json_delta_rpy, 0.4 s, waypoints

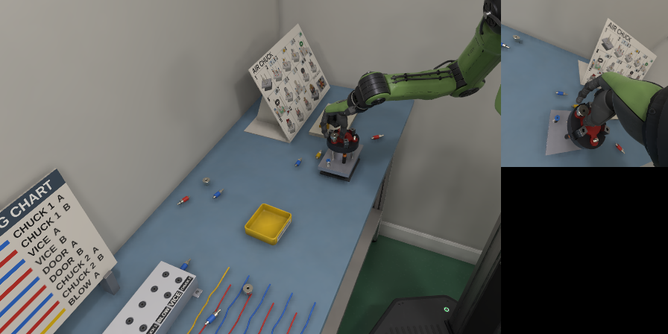R 372 -366 150, 2 2 -100, 56 -83 0, 9, tips -1 31 124, 31 64 125, 7 45 74, -10 41 67. Base. Camera 613 637 898, 2 -76 -65, -100 4 -7

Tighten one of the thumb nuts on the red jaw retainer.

{"arm": {"position": {"x": -0.1, "y": -0.3, "z": 0.0}, "grip": 0.00, "thumb": {"thumb_x": 10.2, "thumb_y": 10.6, "thumb_z": 0.0}, "index": {"index_x": -5.7, "index_y": -11.6, "index_z": -2.0}, "middle": {"middle_x": 0.0, "middle_y": 0.3, "middle_z": -0.8}, "ring": {"ring_x": 0.0, "ring_y": 0.0, "ring_z": -0.3}}}
